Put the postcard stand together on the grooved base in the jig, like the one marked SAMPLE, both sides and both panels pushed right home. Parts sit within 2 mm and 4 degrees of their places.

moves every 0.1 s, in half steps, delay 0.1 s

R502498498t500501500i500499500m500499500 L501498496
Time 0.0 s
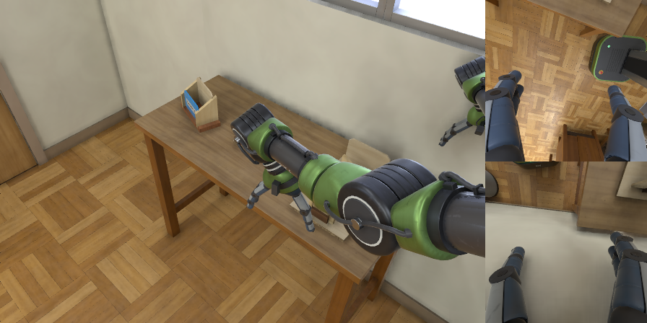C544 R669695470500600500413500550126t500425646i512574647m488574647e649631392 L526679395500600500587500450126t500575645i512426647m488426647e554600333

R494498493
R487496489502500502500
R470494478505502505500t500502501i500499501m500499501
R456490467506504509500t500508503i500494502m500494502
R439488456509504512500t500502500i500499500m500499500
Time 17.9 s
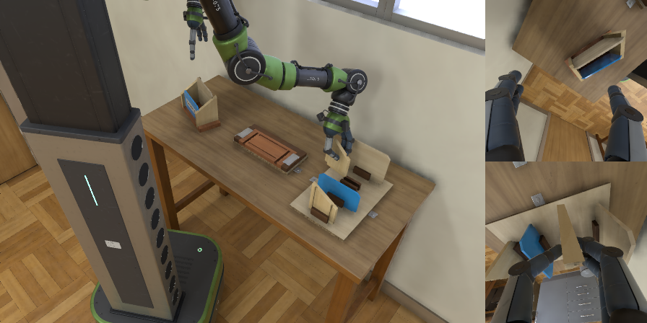C544 R576713483519596480582496558006t500489643i512512645m488512645e502629481 L457680598500600500483500402126t500575645i512426647m488426647e408600550

R402498549511540483500
R402500538513540483500
R402502530513542485500
R403502526512542489500
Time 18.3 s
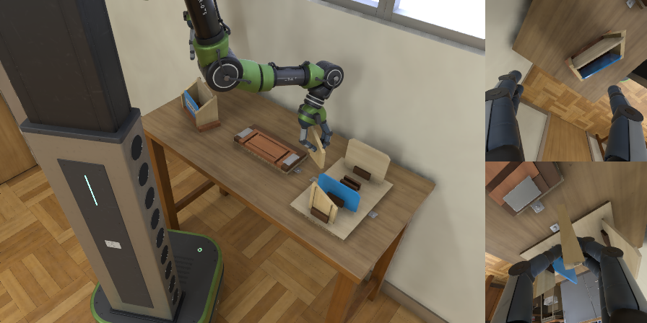C544 R560713492524595479592485536006t500489643i512512645m488512645e487633479 L457679598500600500483500402126t500575645i512426647m488426647e408600550

R405502525511544493500
R407502525510546498500
R407502525509546502500
R407502525506546507500
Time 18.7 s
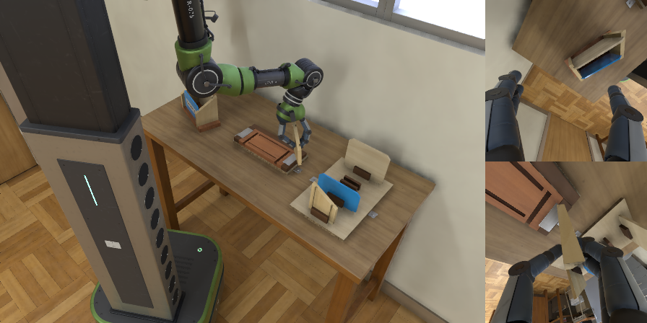C544 R544713496522595479597480510006t500489643i512512645m488512645e474635474 L457679598500600500483500402126t500575645i512426647m488426647e408599550

R405500525503544512500
R403500526501544514500
R401502526498542517500
R400502529496542517500
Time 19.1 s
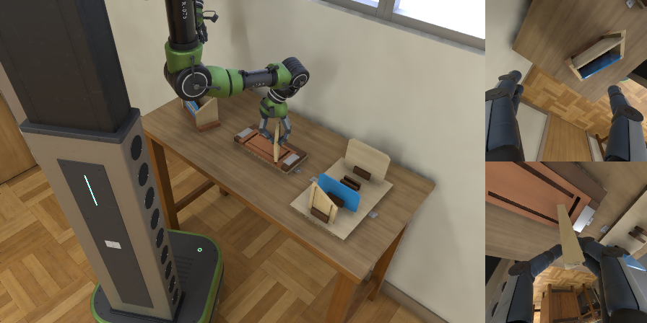C544 R527714501510596475598486483006t500489643i512512645m488512645e467635471 L457679598500600500483500402126t500575645i512426647m488426647e408599550

R398502529495544513500
R396502529499546506500
R394504528500546502500
R395504528502546500500
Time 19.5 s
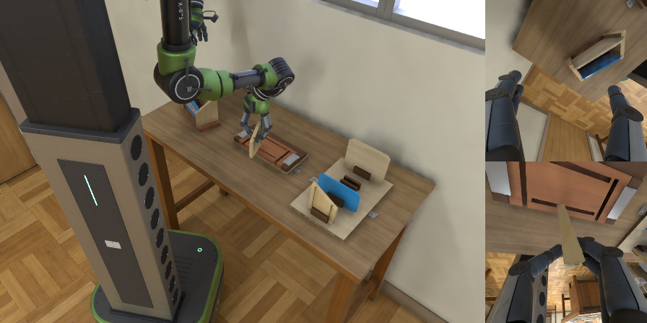C544 R510714506497596472591491459006t500489643i512512645m488512645e462634466 L457680598500600500483500402126t500575645i512426647m488426647e408599550

R401506526502544500500
R415510523503540497500
R442520517503528497500
R472530510
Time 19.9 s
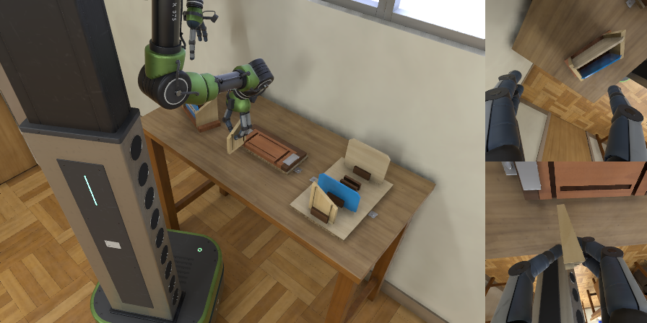C544 R494716511491596474578490438006t500489643i512512645m488512645e455632457 L457679597500600500483500402126t500575645i512426647m488426647e408599550

R491528504
R498520502
R500510500
hold
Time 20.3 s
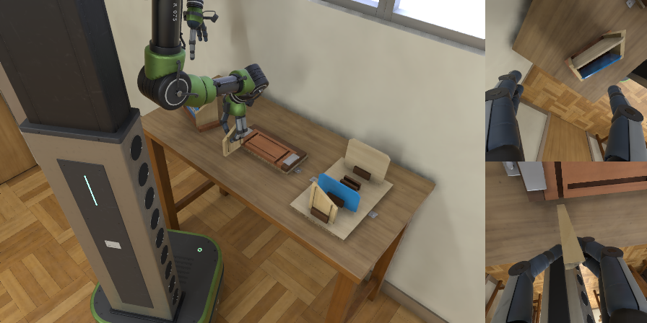C544 R492720512490596475575490435006t500489643i512512645m488512645e455632456 L457679598500600500483500402126t500575645i512426647m488426647e408599550

hold
Ri500485493m500485493
hold
hold
R503500503
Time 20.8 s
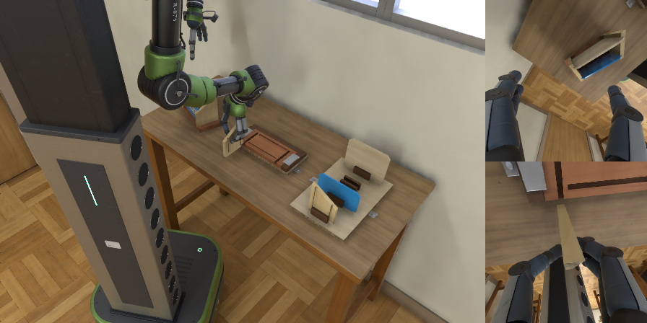C544 R492721512490596475575491435006t500489643i512512645m488512645e455632456 L457679597500600500483500402126t500575645i512426647m488426647e408599550

R508502506
R510504510
R512504510
R513502511
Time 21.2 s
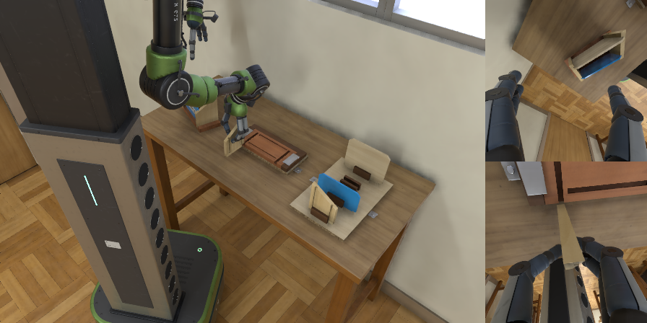C544 R493721513490596475575491435006t500489643i512512645m488512645e456633457 L457679598500600500483500402126t500575645i512426647m488426647e408599550

R513500513
R511500514
R511500512
R506500509
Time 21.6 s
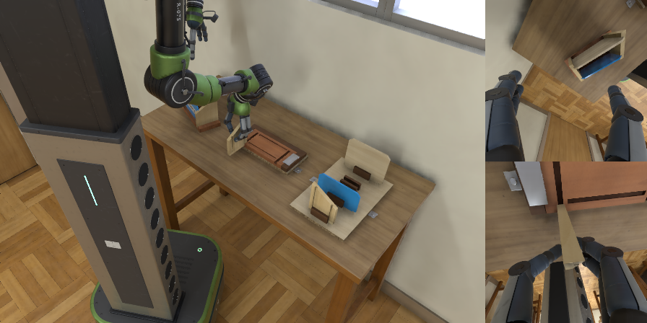C544 R495722515490596475575491435006t500489643i512512645m488512645e458633460 L457679598500600500483500402126t500575645i512426647m488426647e408599550

R503498503
hold
hold
R506498507
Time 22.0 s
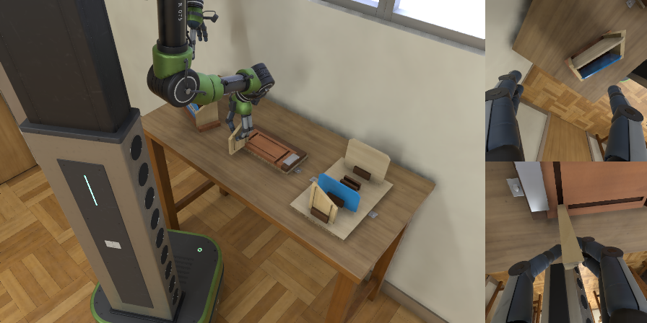C544 R496722517490596475575491435006t500489643i512512645m488512645e460634461 L457679598500600500483500402126t500575645i512426647m488426647e408599550

R514498515
R527498531
R538498543
R544498552
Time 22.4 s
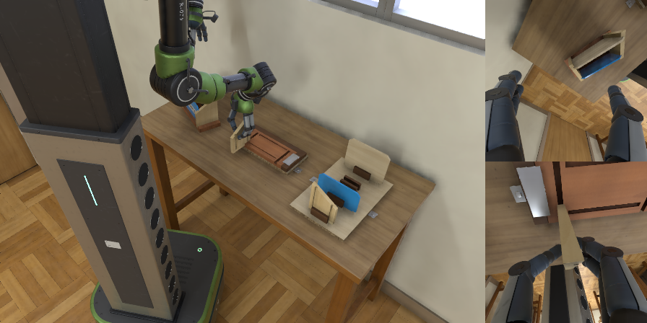C544 R499722519490596475575491435006t500489643i512512645m488512645e462634463 L457679597500600500483500402126t500575645i512426647m488426647e408599550

R544498552
R536498541
R527498529
R516498517
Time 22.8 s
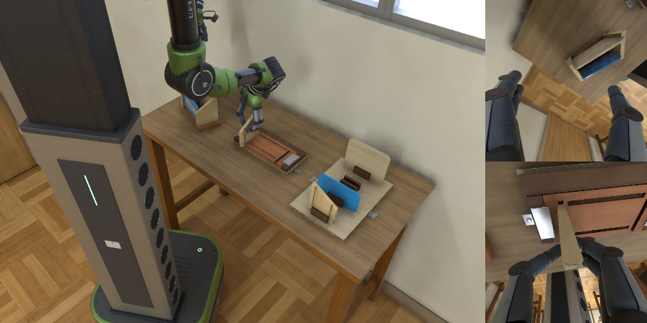C544 R506722528490596475575491435006t500489643i512512645m488512645e469635471 L457680598500600500483500402126t500575645i512426647m488426647e408599550

R508498510t500516493
hold
hold
hold
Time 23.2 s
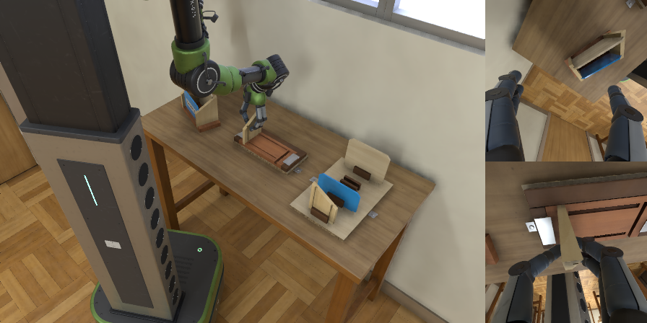C544 R508722530490596475575491435006t500489643i512512645m488512645e472635474 L457679597500600500483500402126t500575645i512426647m488426647e408599550

hold
Rt500508497i500492497m500492497
Rt500499500i500499500m500499500
Rt500499500i500501500m500501500
Rt500498500i500502500m500502500
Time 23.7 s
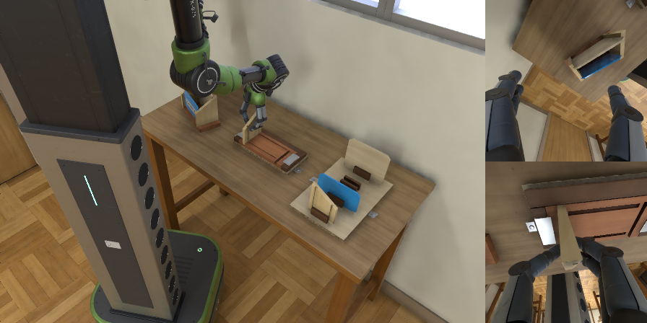C544 R508722530490596475575491435008t500488643i512512645m488513645e472635474 L457679597500600500483500402126t500575645i512426647m488426647e408599550

hold
hold
R498492498i500501500m500501500
R498482498
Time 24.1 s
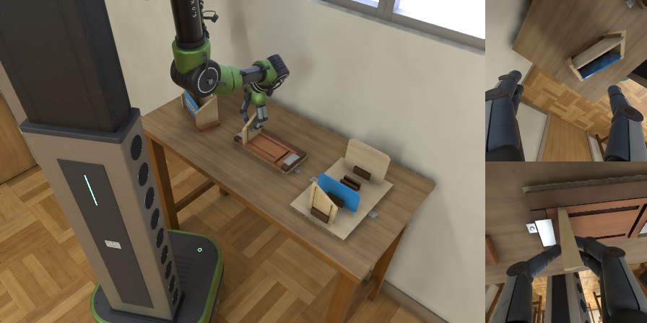C544 R509722530490596475575491435012t500486643i512514645m488514645e472635474 L457680598500600500483500402126t500575645i512426647m488426647e408599550

R498462498t500497500i500503500m500503500
R498438498t500495501i500504501m500504501
R499416496t500491502i500507501m500507501
R501402494500498500500i500507501m500506501
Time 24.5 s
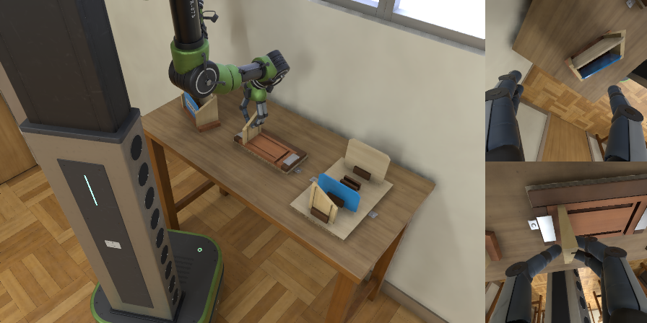C544 R509717530490596475575491435016t500484643i512517645m488517645e471635472 L457679598500600500483500402126t500575645i512426647m488426647e408599550

R509406477502490500500t500493501i500506501m500506501
R524424452502476502500i500504500
R539452428508468498500t500497500m500503500
R548476413512464491500m500502500
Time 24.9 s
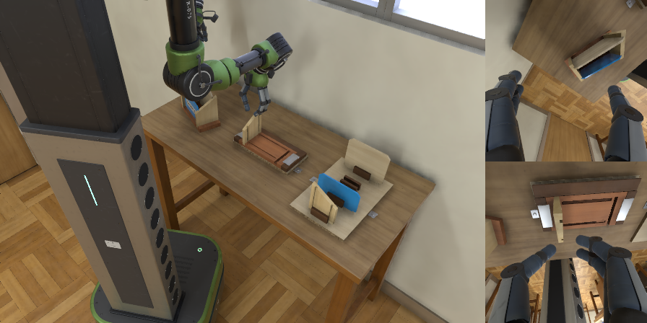C544 R511701527492597476579491439031t500475645i512524647m488523647e468635469 L457679598500600500483500402126t500575645i512426647m488426647e408599550

R549492407517466484500t500499500i500502500
R548500405517466476500m500501500
R547502408514466472500t500499500
R544502412510464471500
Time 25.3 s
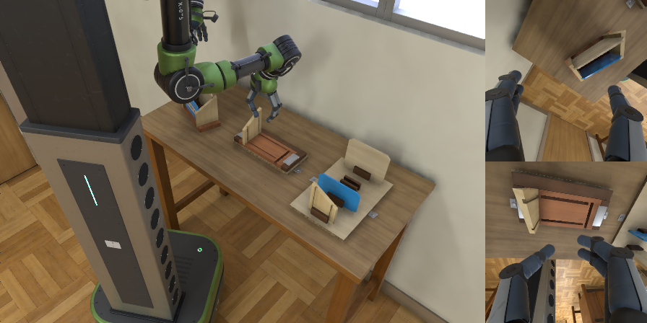C544 R520699513503599485589490455034t500474645i512525646m488525646e461634466 L457679598500600500483500402126t500575645i512426647m488426647e408599550

R543502417504460472500m500501500
R542502421498458474500
R540502423495456477500
R539502426492456481500
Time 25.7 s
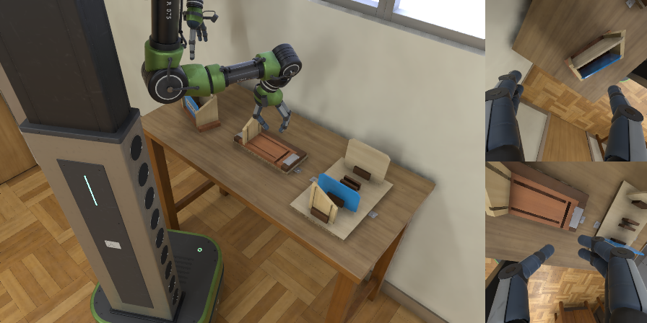C544 R528699499522597493594477474036t500473645i512526646m488526647e453633465 L457679597500600500483500402126t500575645i512426647m488426647e408599550

R537502428489454486500t500499500
R538502430485454489500
R538502432484454493500
R538500432483454498500
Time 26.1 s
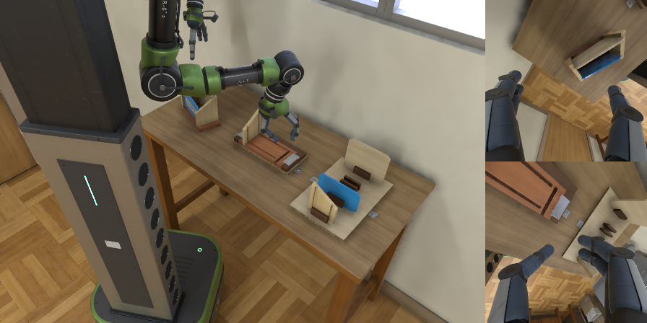C544 R535699487532595495595468501037t500472645i512526646m488526647e450633467 L457679597500600500483500402126t500575645i512426647m488426647e408599550

R540500432482454502500i500501500m500501500
R540502430483454506500
R542502429484456512500
R543502427485456516500
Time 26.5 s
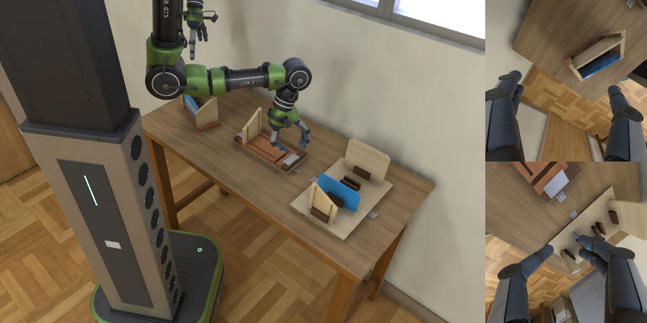C544 R542699475533594496591469529037t500472645i512526646m488527647e454634470 L457679598500600500483500402126t500575645i512426647m488426647e408599550

R547500424486458520500t500499500i500501500
R548500420487460525500
R551500415492464528500
R554500412495466534500
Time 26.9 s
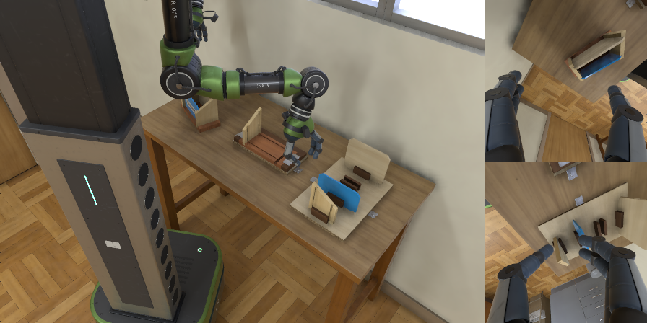C544 R550700463524597496583482553039t500472645i512527646m488527647e465635473 L457679598500600500483500402126t500575645i512426647m488426647e408599550

R556502410499468533500m500501500
R555506408503468530500
R544518422505474521500
R526536451503482512500
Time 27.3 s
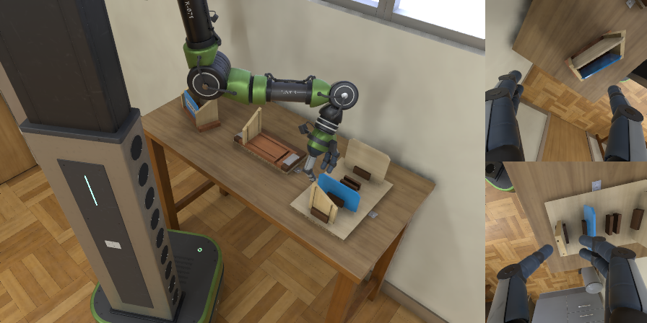C544 R559701448505600498573497569039t500471645i512527646m488527647e483634471 L457679598500600500483500402126t500575645i512426647m488426647e408599550

R509542477
R501534494
R500516498
hold
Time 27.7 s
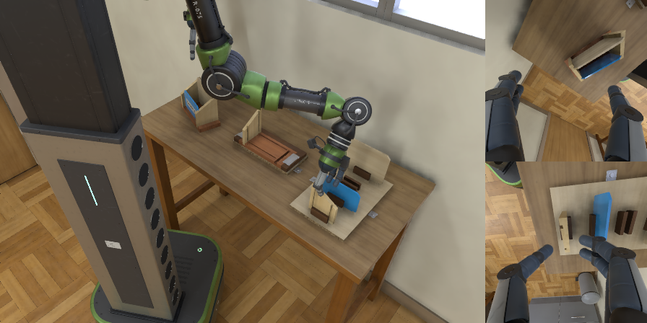C544 R562707442500600500567500574039t500471645i512527646m488528647e491633469 L457679597500600500483500402126t500575645i512426647m488426647e408599550

hold
hold
R498510498
R498520498502500500500t500505499i500497499m500496499
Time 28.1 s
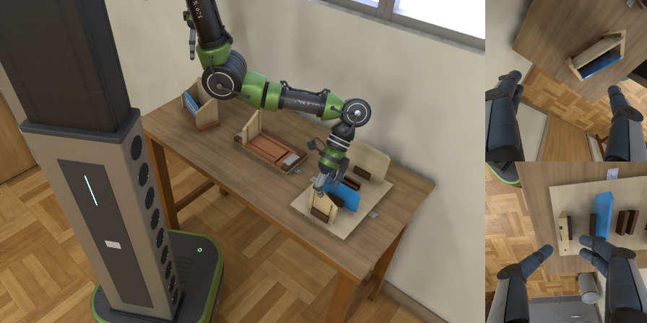C544 R563708442500600500567500574039t500471645i512527646m488528647e491633469 L457679597500600500483500402126t500575645i512426647m488426647e408599550

R498534498503500497500t500503500i500497500m500497500
R498542498t500504499m500497499
R498548498t500511497i500491498m500491498
R498550498502500498500t500504500i500496500m500496500
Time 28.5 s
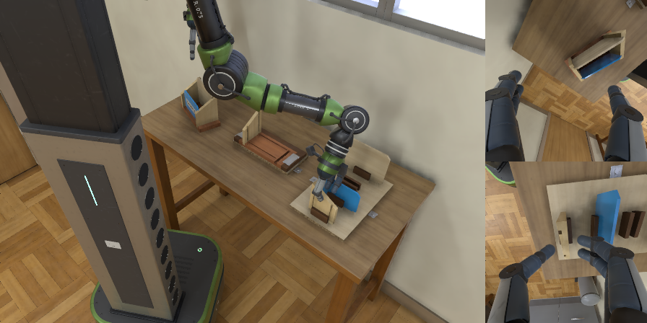C544 R563714442501600501567498574033t500475645i512525646m488525646e492633469 L457679598500600500483500402126t500575645i512426647m488426647e408599550

R498546498503500497500t500502501i500496500m500497501
R498542498t500500502i500498501m500498501
R498530498i500500501m500499500
R497518497t500509497i500493498m500493498
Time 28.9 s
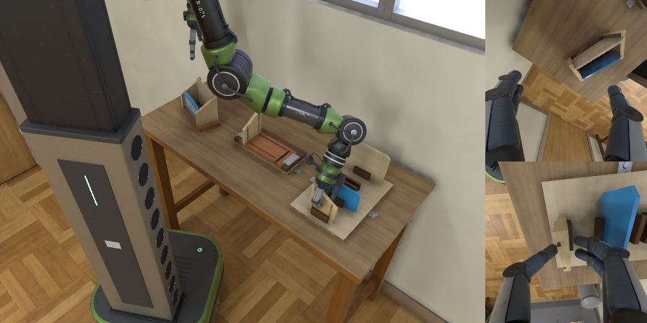C544 R563722442502600503567497574023t500480645i512520646m488520646e495632468 L457679598500600500483500402126t500575645i512426647m488426647e408599550

R498508498t500502500i500498500m500498500
R498502498t500508497i500493498m500493498
Rt500499501i500501501m500501501
Rt500501501i500499501m500499501
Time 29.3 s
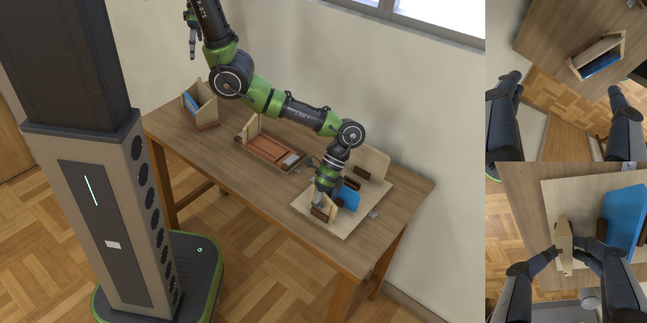C544 R563724442502600503567497574013t500486644i512515645m488515645e496632468 L457679598500600500483500402126t500575645i512426647m488426647e408599550

Rt500495502i500498502m500499502
Ri500497501m500497501
Ri500495500m500496500
Ri500494500m500495500
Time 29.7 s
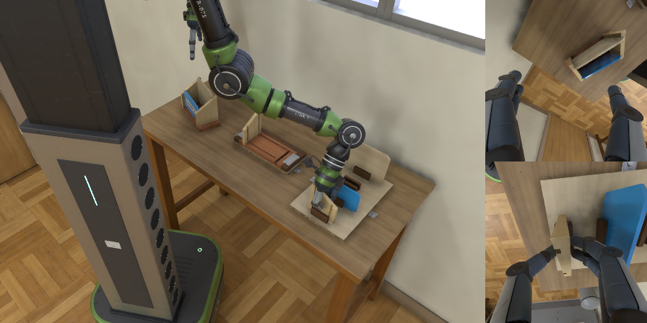C544 R563724442502600503567497574015t500482645i512514647m488514647e496632468 L457679598500600500483500402126t500575645i512426647m488426647e408599550

Ri500494500m500495500
Ri500497500m500495500
Ri500500499m500494500
Rt500503499i500496498m500497498
Rt500510496i500491496m500492496
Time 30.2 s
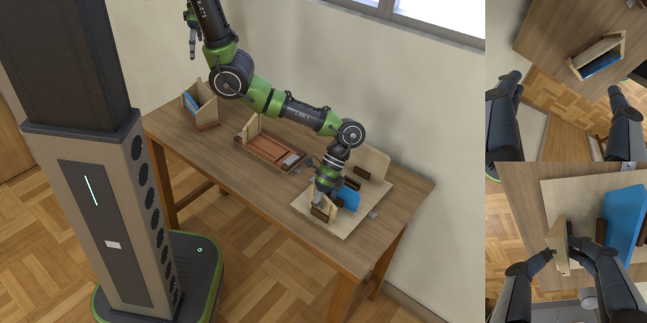C544 R563724442502600503567496574011t500481645i512510647m488509648e496632468 L457679598500600500483500402126t500575645i512426647m488426647e408599550

Rt500518492i500484493m500486492
Rt500522489i500481491m500482491
R497496497t500521490
R497490497t500520491
R497482497
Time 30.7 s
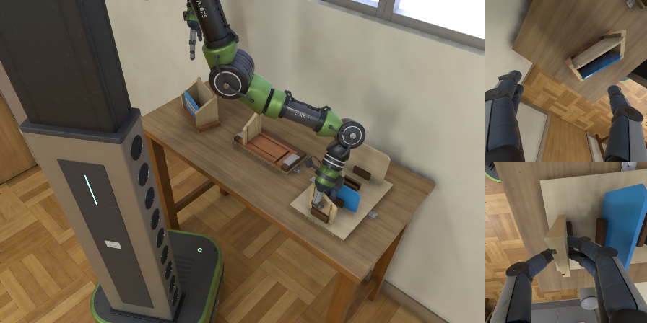C544 R563724442502600503567496574006t500485644i512508646m488508646e496632468 L457679598500600500483500402126t500575645i512426647m488426647e408599550

R498466498i500481491
R498454498
R496450499
R498456498
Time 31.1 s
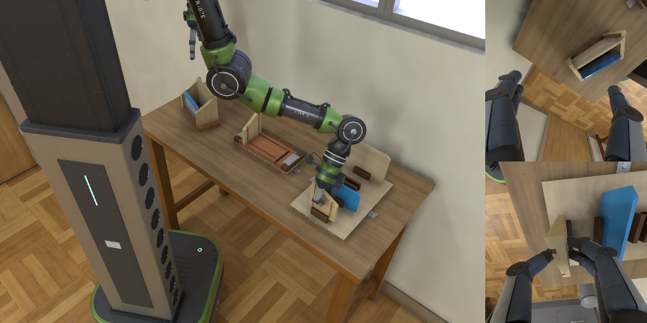C544 R563720442502600503567496574006t500485644i512508646m488508646e494632468 L457679598500600500483500402126t500575645i512426647m488426647e408599550

R498468498
R498480498
hold
hold
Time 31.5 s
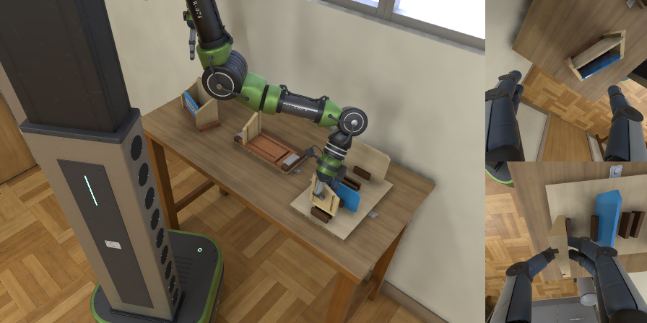C544 R562714442502600503567496574006t500485644i512508646m488508646e491633469 L457679597500600500483500402126t500575645i512426647m488426647e408599550

hold
R491498506502506500500
R481496515502514500500
R465496528500526498500
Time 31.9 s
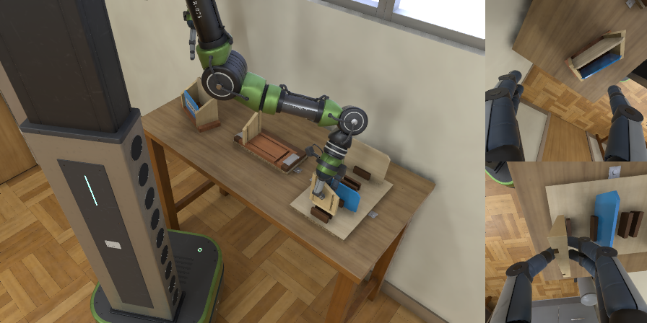C544 R562713442502600503568496573006t500485644i512508646m488508646e491633469 L457679597500600500483500402126t500575645i512426647m488426647e408599550

R453494537500536498500
R445496545500542500500
R445496547502546498500
R445498549503546493500
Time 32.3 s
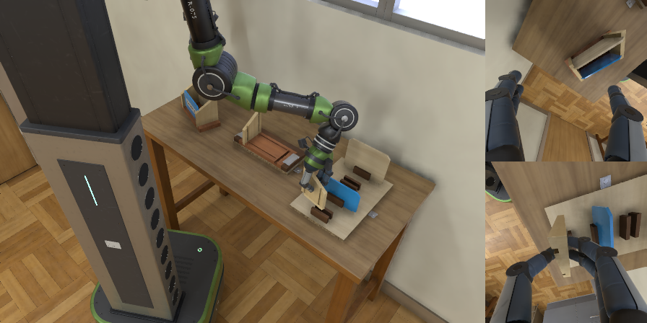C544 R554713449504600502582496557006t500485644i512508646m488508646e485634471 L457679598500600500483500402126t500575645i512426647m488426647e408599550

R447500549504544489500
R451502546503544485500
R454502543503544485500
R458502542505546487500
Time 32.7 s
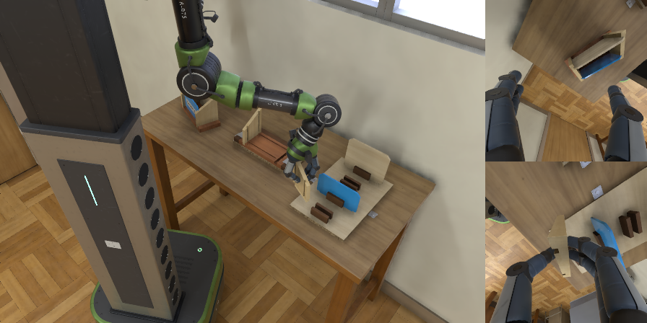C544 R546713458511599501594489533006t500485644i512508646m488508646e474635472 L457679597500600500483500402126t500575645i512426647m488426647e408599550

R460502542506546490500
R462502541507546494500
R462502539507546496500
R462504539508546500500t500519491i500481490
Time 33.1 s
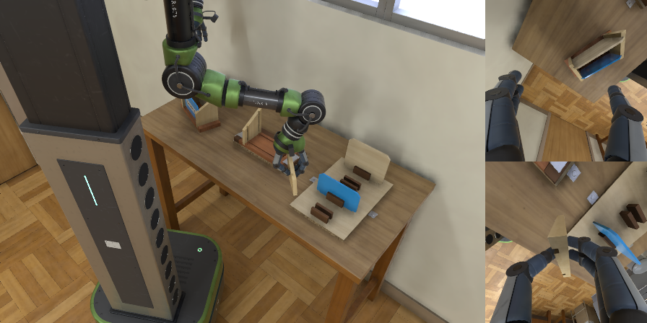C544 R540714465517599500598483506006t500485644i512508646m488508646e465635473 L457679598500600500483500402126t500575645i512426647m488426647e408599550

R464504539507546503500
R464502541508546506500
R464502541508546508500
R462502541507546513500
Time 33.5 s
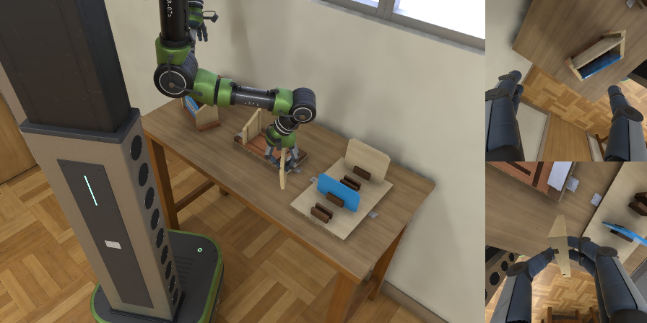C544 R534714472515599499597485478006t500485644i512508646m488508646e460634474 L457679598500600500483500402126t500575645i512426647m488426647e408599550

R462502541505544515500
R462502541505544515500
R461504544505546511500
R459506544503546505500
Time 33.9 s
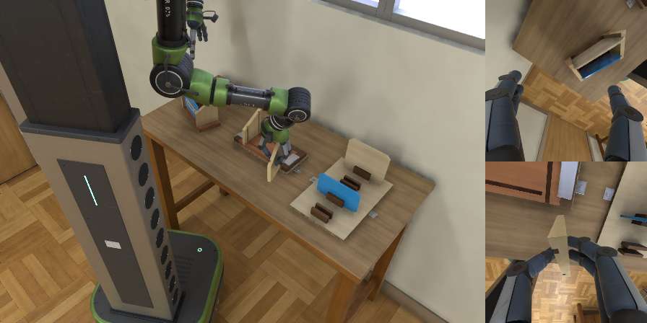C544 R527715480506600499588494453006t500485644i512508646m488508646e457634473 L457679598500600500483500402126t500575645i512426647m488426647e408599550

R462512541502544502500
R474522530502532500500
R488530519502518500500
R495526507
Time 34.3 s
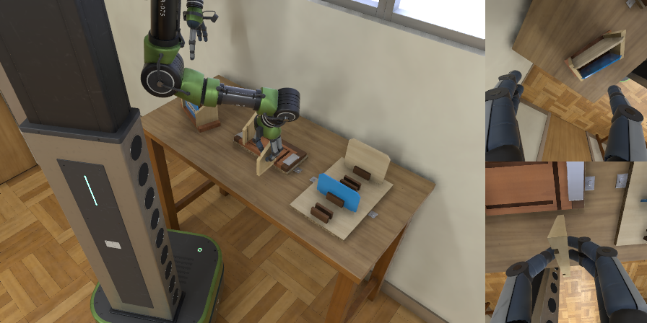C544 R522718486504600498575496434006t500485644i512508646m488508646e451633472 L457679598500600500483500402126t500575645i512426647m488426647e408599550

R498518502
R500508500
hold
Ri500480489
